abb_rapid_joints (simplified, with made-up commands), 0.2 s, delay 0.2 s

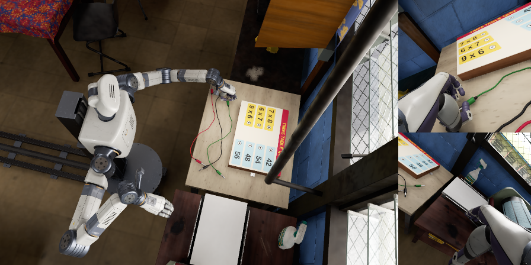R joints 84 96 -43 139 -87 92 -131, 349 -350 292, 0 0 -100, 100 -10 0, 96, tips 15 -12 123, 21 106 124, 4 106 125, -13 107 122, -28 104 102. L joints 28 41 -9 94 42 -76 22, 615 375 38, 3 -18 -98, -99 -15 0, 6, tips 18 -32 106, 18 -62 108, 6 -44 74, -10 -40 66, -22 -39 59. Torso joints 624. Base. Camera 525 -576 1682, -3 40 -92, 99 14 3
T_ROB_R: MoveAbsJ [84.0,95.9,-43.2,138.8,-86.7,92.1,-131.0], v10, fine, tool0;
T_ROB_R: g_MoveTo 96.0;
T_ROB_R: Set_thumb [14.9,-12.0,123.1];
T_ROB_R: Set_index [21.1,105.7,124.2];
T_ROB_R: Set_middle [3.9,106.3,125.3];
T_ROB_R: Set_ring [-12.5,106.7,121.6];
T_ROB_R: Set_little [-28.1,104.4,102.2];
T_ROB_L: MoveAbsJ [28.2,41.4,-9.3,93.6,42.4,-76.1,21.9], v10, fine, tool0;
T_ROB_L: g_MoveTo 6.1;
T_ROB_L: Set_thumb [17.5,-31.9,106.1];
T_ROB_L: Set_index [17.8,-62.4,107.7];
T_ROB_L: Set_middle [6.5,-43.7,73.6];
T_ROB_L: Set_ring [-10.2,-40.2,66.2];
T_ROB_L: Set_little [-21.5,-38.7,58.8];
Set_torso [624.3];
Set_base [0.0,0.0,0.0];

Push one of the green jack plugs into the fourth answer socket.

T_ROB_L: MoveAbsJ [31.3,33.4,-15.6,103.5,28.7,-85.8,40.8], v300, fine, tool0;
T_ROB_L: g_MoveTo 6.5;
T_ROB_L: Set_thumb [17.6,-31.3,106.2];
T_ROB_L: Set_index [17.7,-62.2,107.3];
T_ROB_L: Set_middle [6.4,-44.0,73.2];
T_ROB_L: Set_ring [-10.3,-40.4,65.7];
T_ROB_L: Set_little [-21.3,-38.8,58.9];
Set_base [-0.2,0.0,0.0];
